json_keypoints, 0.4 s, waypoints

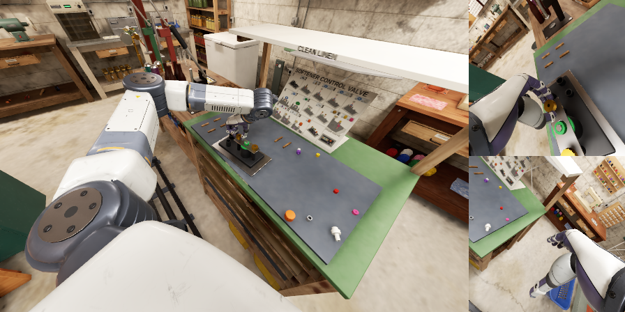R 290 -345 1195, 0 0 -100, 100 0 0, 96, tips 15 -12 123, 21 106 124, 4 106 125, -13 107 122, -28 104 102. L 549 352 964, 0 0 -100, -15 -99 0, 21, tips 15 -26 124, 24 -62 125, 6 -62 125, -10 -40 66, -21 -39 59. Base. Head 37 47. Camera 114 48 1402, 54 41 -73, 60 -80 0
{"right": {"points": [289.6, -345.5, 1314.9, 231.6, -345.5, 1194.9, 347.6, -345.5, 1194.9], "thumb": [15.0, -12.0, 123.1], "index": [21.1, 105.6, 124.2], "middle": [4.0, 106.3, 125.3], "ring": [-12.5, 106.7, 121.6], "little": [-28.1, 104.4, 102.2]}, "left": {"points": [549.7, 352.1, 1084.4, 546.3, 332.0, 964.4, 552.2, 372.5, 964.4], "thumb": [15.1, -26.3, 124.3], "index": [23.9, -62.3, 125.4], "middle": [6.4, -62.3, 125.0], "ring": [-9.8, -40.3, 65.9], "little": [-21.2, -39.3, 59.2]}, "base": [0.0, 0.0, 0.000], "head": [0.646, 0.820]}

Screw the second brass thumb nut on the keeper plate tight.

{"right": {"points": [289.4, -345.8, 1314.9, 231.4, -345.7, 1194.9, 347.4, -345.7, 1194.9]}, "left": {"points": [551.1, 352.0, 1083.8, 541.2, 346.0, 963.9, 560.4, 357.3, 963.8], "thumb": [17.4, -54.8, 114.2], "index": [21.7, -49.8, 120.6], "middle": [5.3, -51.7, 119.3], "ring": [-9.7, -40.3, 60.9], "little": [-20.3, -39.3, 55.8]}, "base": [0.1, 0.1, 0.000], "head": [0.645, 0.820]}
